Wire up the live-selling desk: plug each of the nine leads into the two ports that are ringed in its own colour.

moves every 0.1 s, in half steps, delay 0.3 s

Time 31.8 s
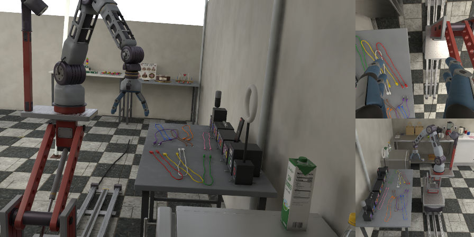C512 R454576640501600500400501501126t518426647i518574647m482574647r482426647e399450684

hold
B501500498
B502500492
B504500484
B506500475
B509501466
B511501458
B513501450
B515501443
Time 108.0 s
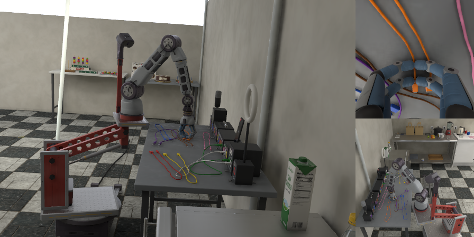C512 R528650810504600493586493449000t519492631i518507632m482509631r482492631e492501828

Rt500506496i500490493r500511494
Ri500489493m500489494
Rt500507496i500488493m500488493r500512493
Ri500488492m500487492r500513492
R500496500i500487492
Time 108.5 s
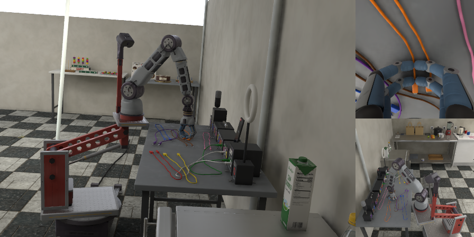C512 R528651810504600493586493449000t519492630i518507631m482508631r482492631e492501828

R500490500500498500500t500508495i500486491m500486491r500514491
R500482500500488500500t500509494i500485490m500485490r500515490
R501478501501476499500m500485490r500516490
R504472502503460500500t500510494i500484489m500484490r500516489
R506468503503448500500t500510493i500483488m500483489r500517488
R510464505503438500500t500511493r500518488
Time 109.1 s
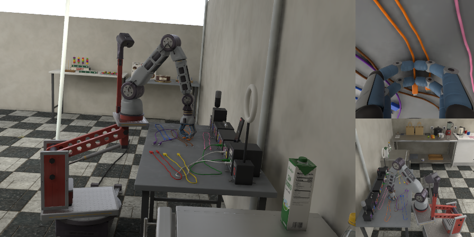C512 R528648810505600494590493456000t519492630i518506631m482508631r482492631e489499828

R513462507504432499500i500482487m500482488
R518460510506428500500t500512492i500481486m500481487r500519487
R521460516506426500500i500480486r500520486
R528466526504426502500t500513491i500479485m500480486r500521485
R529474536503426500500i500479484m500479485
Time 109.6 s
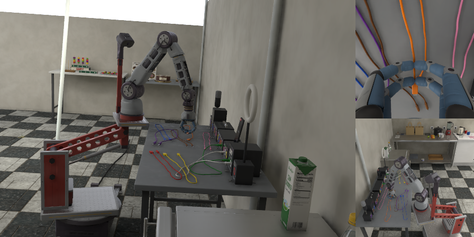C512 R530640812507600499600493501000t519492630i518507631m482508631r482492631e483494830

R534486542504426502500t500514490i500478483r500522484
R536496543504428502500i500477482m500478484r500523483
R543508537503428503500m500477483
R543512528503428503500t500515489i500476481r500524482
R542516518503426503500i500476480m500476481r500525481
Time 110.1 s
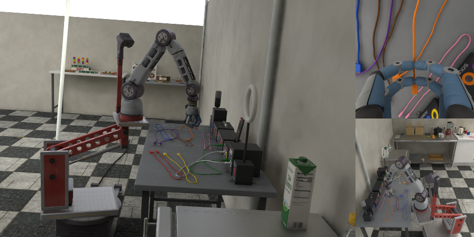C512 R538633821503600507576493565000t519493630i518506631m482508631r482492631e484494834

R541514511503428503500t499516488i500475479m500475481r500525480
R538512508501434501500i500474479m500475480r500526480
R534512507501440501500t500517487i500474478m500474479r500526479
R527508502501452501500i500473477r500527478
R524510502500466503500m500473478r500528477
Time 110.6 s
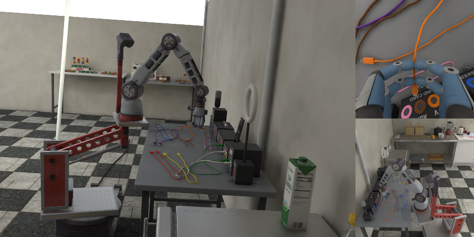C512 R547636826497600508529493595000t519493630i518506631m482508631r482492631e494500836

R520506501500482500500t500518486i500472476m500472477
R516506502i500472475r500529476
R507502499t500519485i500471474m500471476r500529475
Rm500471475r500530474
Rt500520484i500470473m500470474
